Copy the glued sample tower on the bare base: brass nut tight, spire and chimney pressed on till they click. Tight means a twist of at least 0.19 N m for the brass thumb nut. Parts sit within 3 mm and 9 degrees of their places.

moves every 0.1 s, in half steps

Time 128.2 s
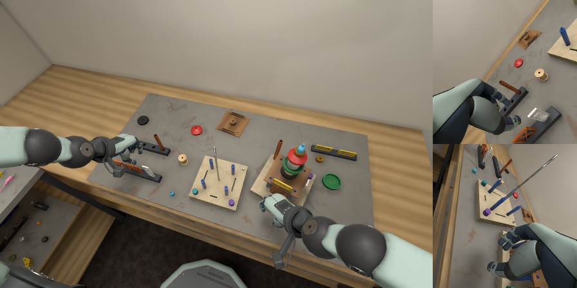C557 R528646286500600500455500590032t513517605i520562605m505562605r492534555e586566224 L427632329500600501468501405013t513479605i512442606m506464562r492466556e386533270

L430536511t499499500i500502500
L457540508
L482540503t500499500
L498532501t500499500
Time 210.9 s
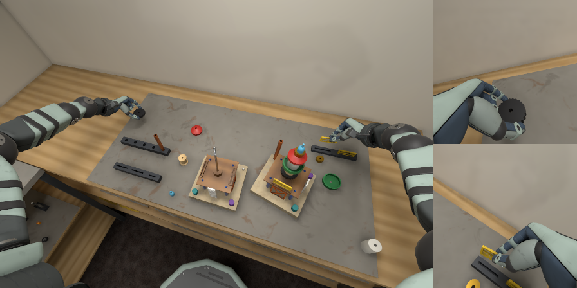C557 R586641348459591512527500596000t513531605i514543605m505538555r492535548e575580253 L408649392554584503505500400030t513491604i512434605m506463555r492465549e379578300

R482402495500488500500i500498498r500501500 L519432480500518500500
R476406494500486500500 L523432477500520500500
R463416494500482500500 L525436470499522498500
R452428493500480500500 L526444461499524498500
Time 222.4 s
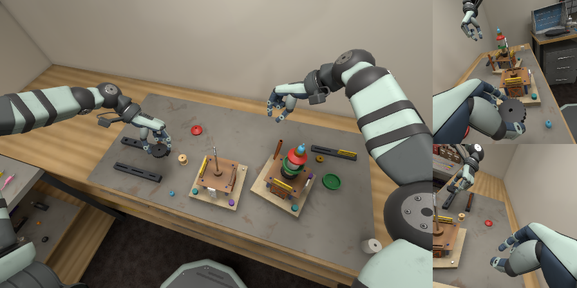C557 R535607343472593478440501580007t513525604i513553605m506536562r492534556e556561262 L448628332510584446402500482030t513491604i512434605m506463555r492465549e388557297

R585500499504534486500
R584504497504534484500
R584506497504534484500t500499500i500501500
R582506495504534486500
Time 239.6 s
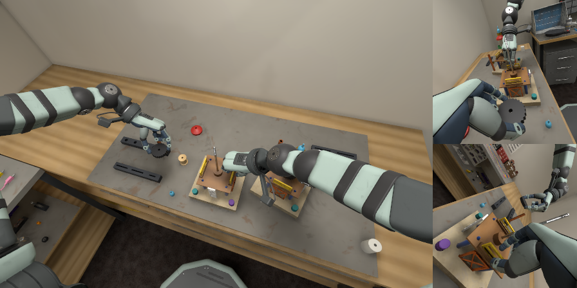C557 R503638315493598517406488533009t513524604i513555604m506536558r492535551e559551252 L448628332510584446402500483030t513491604i512434605m506463555r492464548e388557297

Rt500501500i500499500m500499503r500499504
Rt500503500i500498501m500500502
Rr500500502
Rm500500502
Ri500499500m500500502
hold
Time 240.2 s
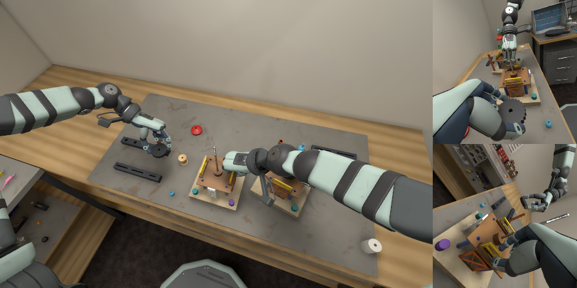C557 R503638315493598517406488533006t513526604i513553605m506536562r492534555e559551252 L448628332510584446402500483030t513491604i512434605m506463555r492464548e388557297

Rm499501501
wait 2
R501492496
R501482496
R501474496
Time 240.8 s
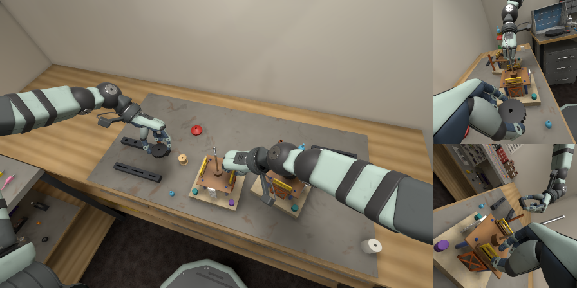C557 R503635315493598517406488533006t513526604i513553605m505537563r492534555e559550251 L448628332510584446402500483030t513491604i512434605m506463555r492464548e388557297

R500468494
R504466484498504499500
R507466473493510498500
R511468457487516498500
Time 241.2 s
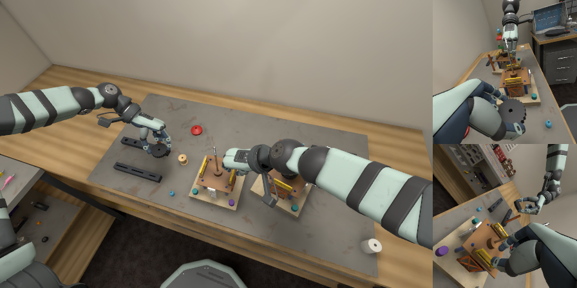C557 R504629311495599515408490538006t513526604i513553605m505537563r492534555e560545247 L448628332510584446402500483030t513491604i512434605m506463555r492464548e388557297

R514470446482522497500
R521474442480526495500
R528478446480526495500t500498500i500502500
R539486454484528501500
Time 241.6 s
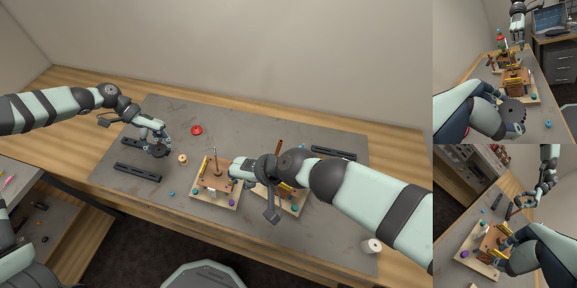C557 R509624300499600501416498555007t513525604i513554605m505537563r492534555e561539236 L448628332510584446402500483030t513491604i512434605m506463555r492464548e388557297

R547492462490532507500t500498500
R559498465491534511500t500497500i500502500
R563500466491534513500t500498500
R565504467493534512500t500497500i499503500
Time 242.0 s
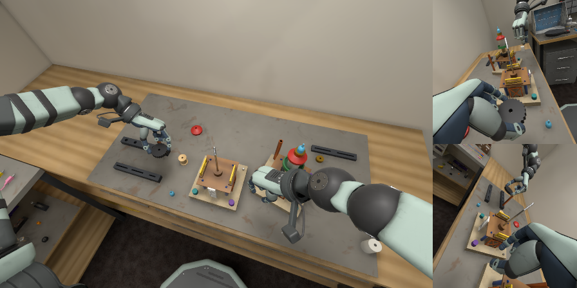C557 R520623293490599496433496574011t512523604i513555605m505537563r492534555e569540224 L448628332510584446402500483030t513491604i512434605m506463555r492464548e388557297

R565504467493534510500
R566504469493532510500t500496500i499504500
R565502471493532510500t500499500i500502500e537532440
R567504471493534510500t500496500i500504500
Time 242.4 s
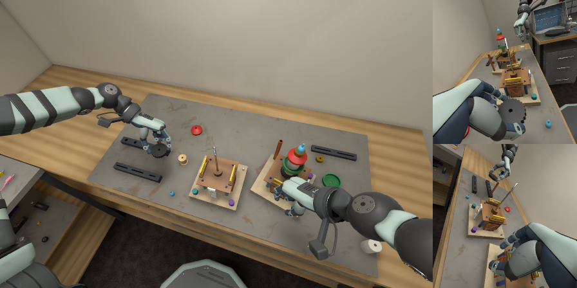C557 R534624287481598495453495588015t512520604i513559605m505537563r492534555e577545210 L448628332510584446402500482030t513491604i512434605m506463555r492464548e388557297

R564506469493534510500t500499500i500501500
R563506474491534513500t500496500i500504500e533552441
R559506481491532513500t500499500i500501500e550594448
R557510490493532510500t500495500i500505500e549610459
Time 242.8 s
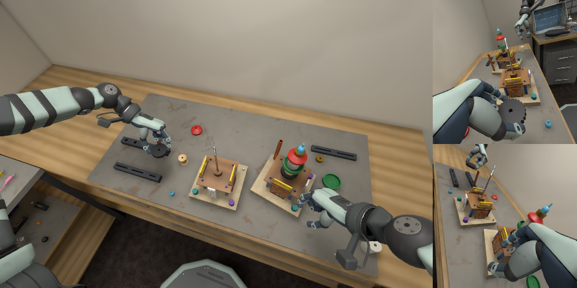C557 R546626282470595495475497597019t512517604i513562605m505537563r492534555e585559197 L448628332510584446402500482030t513491604i512434605m506463555r492464548e388557297

R560514498493532510500t501499500i500501500e536598473
R571522507495530512500t501496500i500504500e525588485
R578528519497526513500t500499500i500501500e517572495
R577538538499524513500t500495500i500504500e511536516
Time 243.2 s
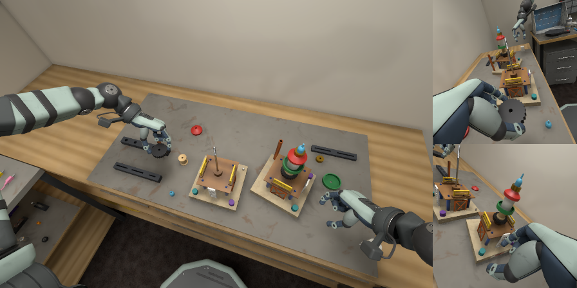C557 R561631285460592499496499600024t513514604i513565605m505537563r492534555e591579193 L448628332510584446402500482030t513491604i512434605m506463555r492464548e388557297

R569542553501522512500t500499500i500501500
R565544561501520512500t500496500i500504500
R561544562501520512500t500499500i500501500
R561544562501520512500t500495500i500504500
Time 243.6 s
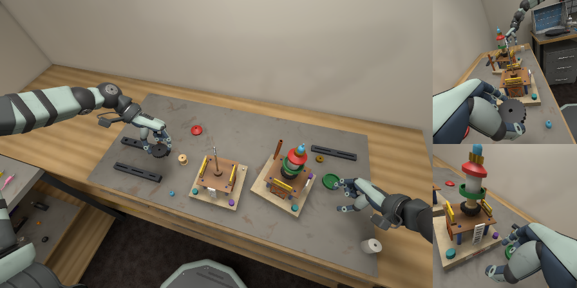C557 R575641298452588506511500599028t513511604i513568605m505537563r492534555e592576202 L449628332510584446402500482030t513491604i512434605m506463555r492464548e388557297

R559544562503520512500t500499500i500501500
R552546560503518510500t500496500i500504500
R541546555502514508500t500493500i500507500
R521542546502508506500t500490500i500510500
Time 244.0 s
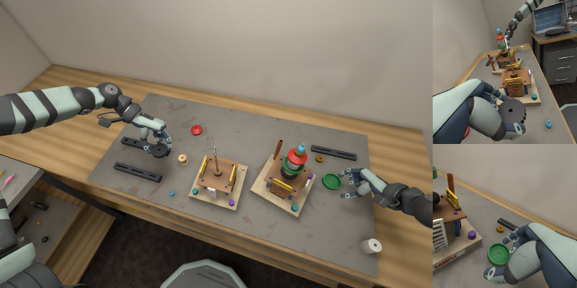C557 R585649309448584512522500598034t512507604i513572606m505537563r492534555e591578216 L449628332510584446402500482030t513491604i512434605m506463555r492464548e388557297

R506536536t500489500i500510500
R497532528
R496532522
R497530518
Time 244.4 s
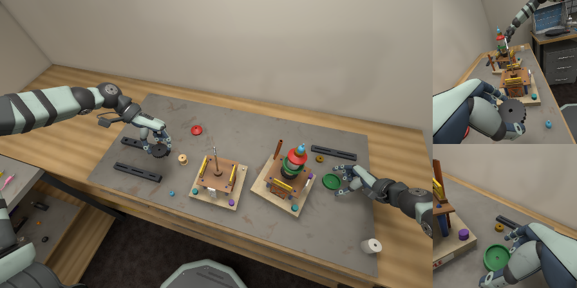C557 R586658316447584512523500597050t512496604i513582605m505537563r492534555e590582225 L448628332510584446402500482030t513491604i512434605m506463555r492464548e388557297

R499528513
R500522506
R501514502
hold
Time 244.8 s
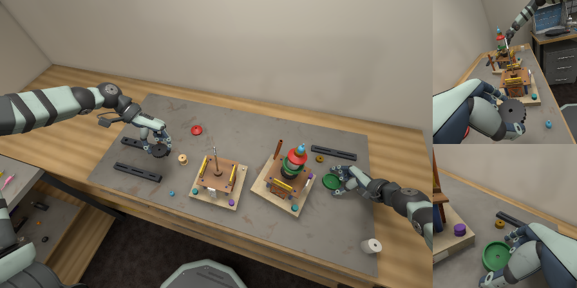C557 R586662318447584513523500597051t512496604i513582606m505537563r492534555e589585229 L449628332510584446402500482030t513491604i512434605m506463555r492464548e388557297

hold
R498498499
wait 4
R497498497
hold
R498498499
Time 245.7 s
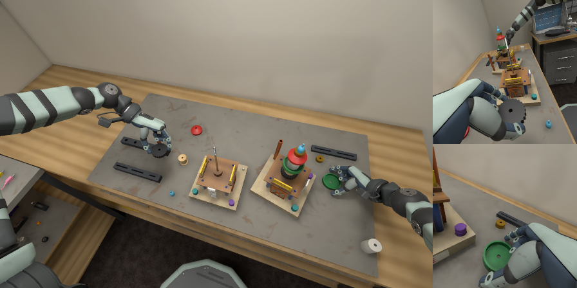C557 R586662318447584513523500597051t512496604i513582606m505537563r492534555e589585229 L448628332510584446402500482030t513491604i512434605m506463555r492464548e388557297

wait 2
R500500500
R500502500
R498502501
hold
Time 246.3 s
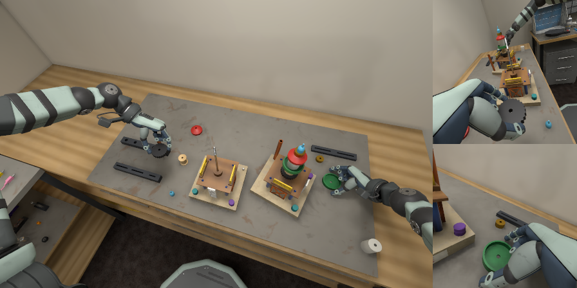C557 R586663318447584513523500597051t512496604i513582606m505537563r492534555e589585230 L449628332510584446402500482030t513491604i512434605m506463555r492464548e388557297

hold
R499498498
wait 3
R499500498
Rt500502500i500499500
R499500498t500506500i500496500
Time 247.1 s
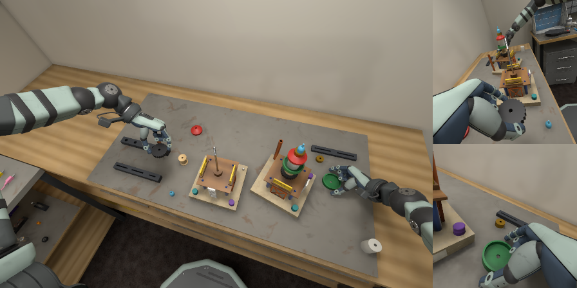C557 R586663318447584513523500597050t513496604i513582606m505537563r492534555e589586230 L448628332510584446402500483030t513491604i512434605m506463555r492464548e388557297

Ri500496500
R499498498t500505500i500496500
Rt500505500i500496500
Rt500505500i500496500
Rt500505500i500496500
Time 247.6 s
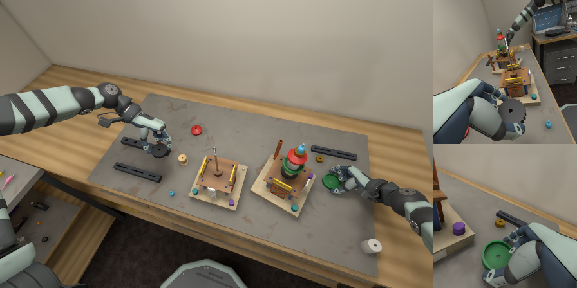C557 R586663318447584513523500597038t513505604i513575606m505537563r492534555e589586230 L448628332510584446402500483030t513491604i512434605m506463555r492464548e388557297

Rt500504500i500496500
Rt500504500i500496500
Rt500499500i500501500
Rt500503500i500496500m500500499r500500499
Rt500506500i500493500m501500497r500500497
hold
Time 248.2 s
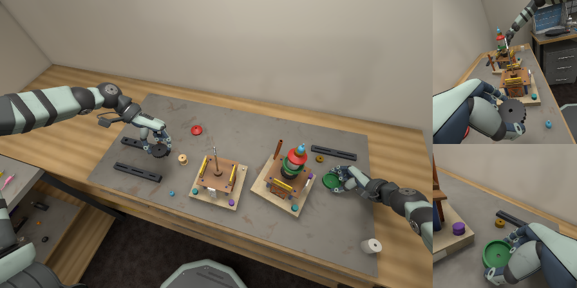C557 R586663318447584513523500597034t512508604i513572606m505537561r492534554e589586230 L448628332510584446402500482030t513491604i512434605m506463555r492464548e388557297

Rt501508500i501493500m500500497
Rm500500497r500500498
Rr500500498
Rm500500497r500500498
Rr500500498 L499498498
R499494498 L505492496
